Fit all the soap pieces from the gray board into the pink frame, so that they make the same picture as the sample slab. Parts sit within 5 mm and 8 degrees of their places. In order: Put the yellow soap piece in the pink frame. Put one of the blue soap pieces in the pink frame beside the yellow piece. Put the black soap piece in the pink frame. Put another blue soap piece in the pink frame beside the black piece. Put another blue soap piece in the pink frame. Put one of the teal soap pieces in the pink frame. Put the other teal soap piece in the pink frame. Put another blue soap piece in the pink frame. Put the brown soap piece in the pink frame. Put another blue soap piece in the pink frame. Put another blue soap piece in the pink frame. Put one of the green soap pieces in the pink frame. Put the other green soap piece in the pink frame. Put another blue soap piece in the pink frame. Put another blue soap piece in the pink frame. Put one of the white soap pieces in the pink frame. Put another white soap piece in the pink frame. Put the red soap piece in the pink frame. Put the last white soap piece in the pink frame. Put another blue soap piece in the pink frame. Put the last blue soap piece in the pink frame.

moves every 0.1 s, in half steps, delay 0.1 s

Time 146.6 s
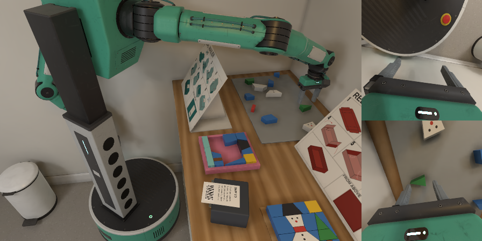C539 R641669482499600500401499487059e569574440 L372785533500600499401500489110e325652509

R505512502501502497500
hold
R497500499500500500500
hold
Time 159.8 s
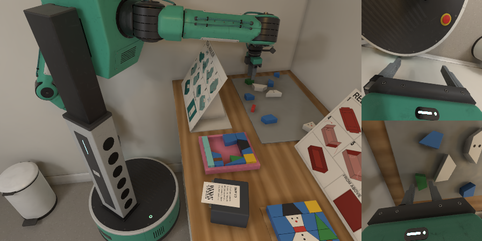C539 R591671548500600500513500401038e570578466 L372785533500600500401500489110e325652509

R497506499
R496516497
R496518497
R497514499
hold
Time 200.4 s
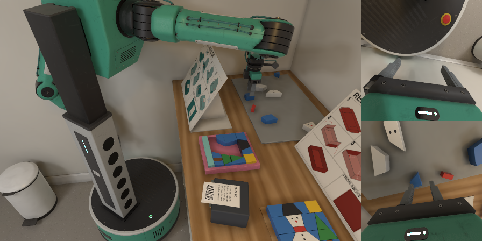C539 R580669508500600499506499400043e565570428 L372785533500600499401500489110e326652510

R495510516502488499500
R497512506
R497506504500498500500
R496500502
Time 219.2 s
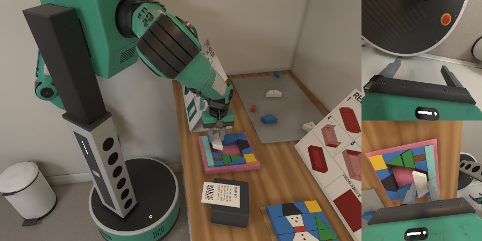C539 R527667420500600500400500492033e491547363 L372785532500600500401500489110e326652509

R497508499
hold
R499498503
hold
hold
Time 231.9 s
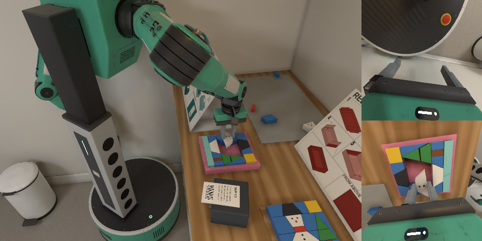C539 R537666422500600500401500489029e495551364 L372785532500600500401500489110e326652509

R483512493500506500500
R490512498500502500500
R496506500
hold
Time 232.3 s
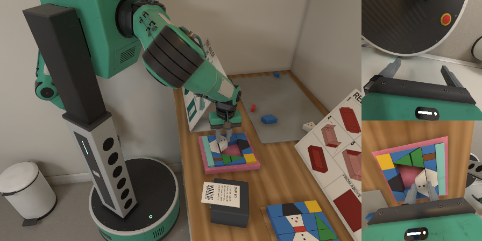C539 R534668421500600500400500492029e494552363 L372785532500600500401500489110e326652510

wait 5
R499500503
hold
hold
R499498503
hold
hold
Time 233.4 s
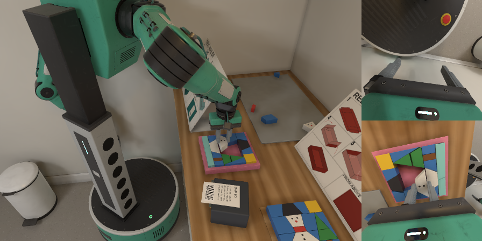C539 R534669421500600500400500492029e494553363 L372785532500600500401500489110e326652509

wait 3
R499500503
R499504503
R499506503500498500500
R499508503
R499516503
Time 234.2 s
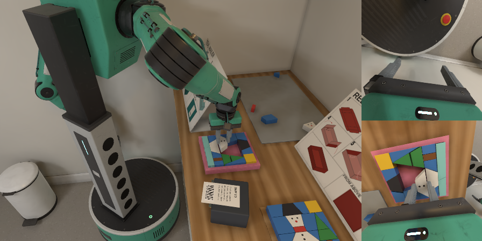C539 R534670421500600500400500491029e495554363 L372785532500600500401500489110e326652510

R496520502
R496518502
R496512502
R496506502
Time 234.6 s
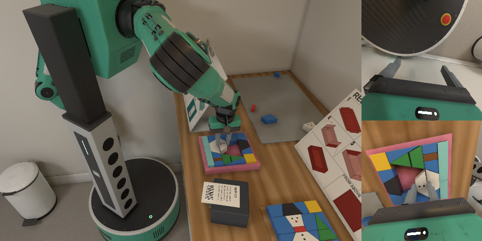C539 R534674421500600500400500491029e497556364 L372785532500600500401500489110e326652510

R496502502
hold
hold
hold
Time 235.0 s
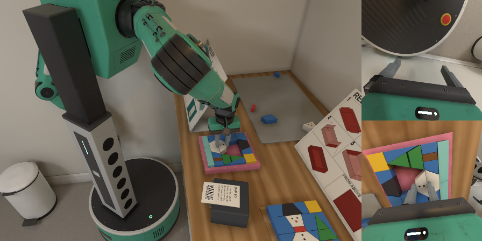C539 R534675421500600500400500491029e497557364 L372785532500600500401500489110e326652510

hold
hold
R499498503500500500510
R499498503500500500506
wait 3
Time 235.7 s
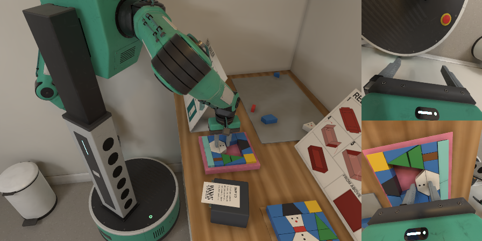C539 R534675421500600500400500491035e498557364 L372785532500600500401500489110e326652510

hold
R498486501500500500508
R498474501
R505470504500498500500e487488498
R515476508500494500500e500492500
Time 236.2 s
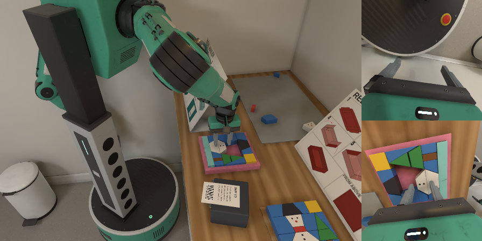C539 R534672421500600500400500491043e496554363 L372785532500600500401500489110e326652510

R538486512500486500500
R560494520500478500500
R581498538500468500500
R593500557500462500500e593520535
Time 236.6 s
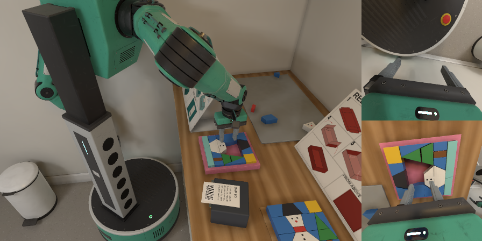C539 R544669424500600500402500478043e507554367 L372785532500600500401500489110e326652510

R593498573500460500500e598526543
R582496583499458498500e597524551
R569498592499458498500e596522558
R561498599500458500500e593522564
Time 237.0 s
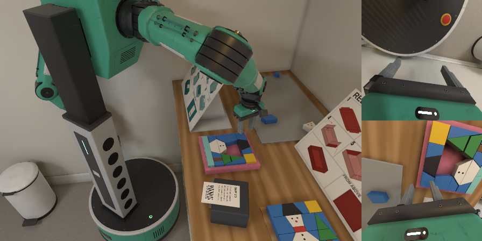C539 R563669440500600500414500449043e528559378 L372785532500600500401500489110e326652510

R553498603500460500500e588522569
R545498607501460497500e580522571
R538498611502458499500
R533496609500460500500
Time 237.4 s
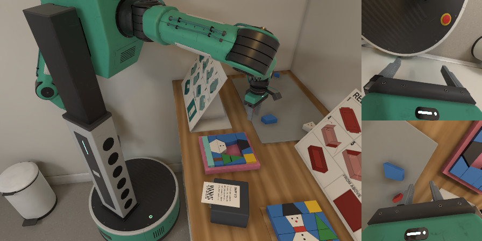C539 R574669463500600500433500425043e546564394 L372785533500600500401500489110e326652510

R525496595500466500500
R517498575500472500500
R510502549502480499500
R505506531502488499500
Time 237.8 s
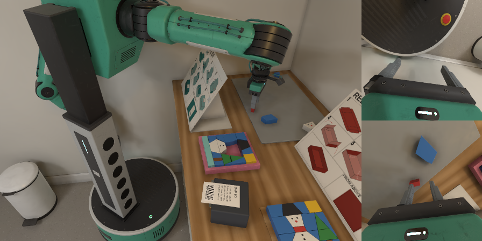C539 R580669482499600500454499411043e556566407 L372785533500600499401500489110e326652510

R501510515
R499512507499498498500
R498508501
hold
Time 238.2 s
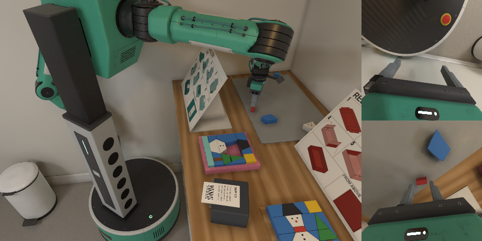C539 R581672485500600500457500410043e558567411 L372785533500600500401500489110e326652510

hold
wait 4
R496496497
hold
hold
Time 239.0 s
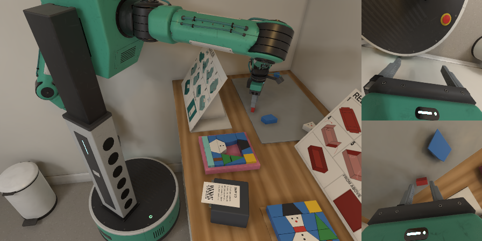C539 R581672485500600500457500410043e558567410 L372785533500600500401500489110e326652510

hold
R497508499
R497516499
R497518499
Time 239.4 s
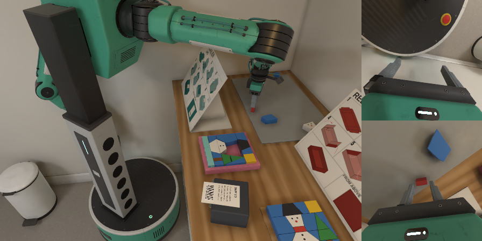C539 R581672485500600500457500410043e558567411 L372785533500600500401500489110e326652510

R497514499
R497508499
hold
hold
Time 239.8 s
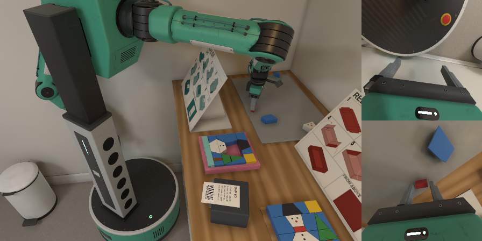C539 R581676485500600500457500410043e559567412 L372785533500600500401500489110e326652510

hold
hold
R497498499500500500484
hold
hold
